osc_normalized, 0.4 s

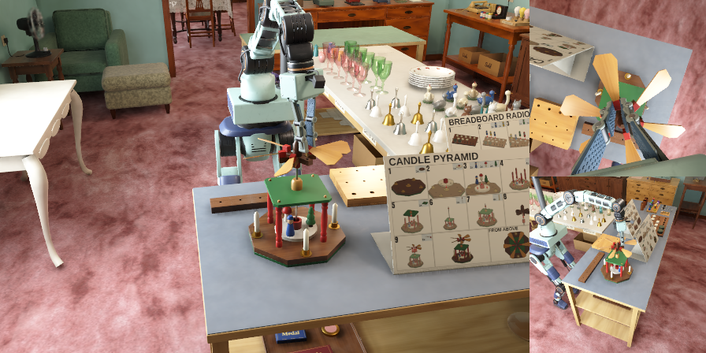R 710 17 306, 11 7 -99, 51 -86 0, 13. Base. Camera 1824 -276 794, -88 14 -45, 17 99 -2

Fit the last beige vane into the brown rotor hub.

[-0.009, -0.001, -0.010, 0.009, 0.013, 0.007, 0.91, 0.000, 0.000, 0.000]
